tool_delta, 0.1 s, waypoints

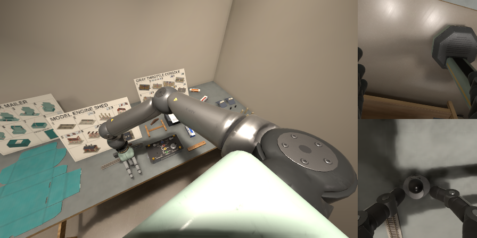R -287 717 294, 0 100 1, 48 1 -88, 30, tips 0 -25 145, 23 102 129, 0 23 146, -23 103 129. L -546 358 -134, 0 100 0, 82 0 57, 126, tips 0 76 145, 23 -74 147, 0 -74 147, -23 -74 147. Base. Head -34 49. Camera 741, 0 75 66, 100 0 0

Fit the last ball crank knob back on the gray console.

R500500500500500501492t500505500i500500500m500496500r500499500 L500500500500500500500 B500500500 E501500
